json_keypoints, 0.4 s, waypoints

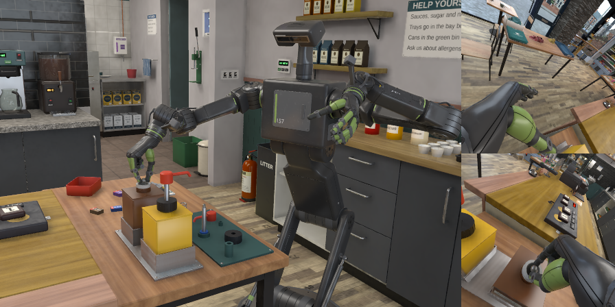R 657 -201 196, 6 17 -98, 96 -27 1, 4, tips 15 32 124, 16 58 126, 7 45 63, -10 43 56, -22 42 51. L 458 312 413, 73 -51 -45, -47 -86 21, 96, tips 15 12 123, 21 -106 124, 4 -106 125, -13 -107 122, -28 -104 102. Base. Camera 1509 837 613, -76 -61 -24, -63 78 2
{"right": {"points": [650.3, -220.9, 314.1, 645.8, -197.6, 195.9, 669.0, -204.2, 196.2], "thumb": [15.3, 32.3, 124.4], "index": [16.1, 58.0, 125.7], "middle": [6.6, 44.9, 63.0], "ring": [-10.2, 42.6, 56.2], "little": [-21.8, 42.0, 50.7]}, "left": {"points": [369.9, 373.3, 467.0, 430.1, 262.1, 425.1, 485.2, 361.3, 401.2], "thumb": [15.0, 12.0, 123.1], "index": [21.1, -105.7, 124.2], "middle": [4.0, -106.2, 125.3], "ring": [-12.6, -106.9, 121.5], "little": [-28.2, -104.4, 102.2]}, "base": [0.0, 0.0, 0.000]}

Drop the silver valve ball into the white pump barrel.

{"right": {"points": [651.0, -221.4, 314.0, 642.8, -196.5, 195.9, 672.0, -204.8, 196.1], "thumb": [15.1, 27.2, 124.5], "index": [15.1, 62.6, 125.9], "middle": [6.5, 44.9, 63.0], "ring": [-10.4, 42.9, 56.1], "little": [-21.4, 42.0, 50.6]}, "left": {"points": [369.7, 373.4, 466.8, 430.0, 262.1, 425.0, 485.1, 361.4, 401.2]}, "base": [0.0, 0.2, 0.000]}
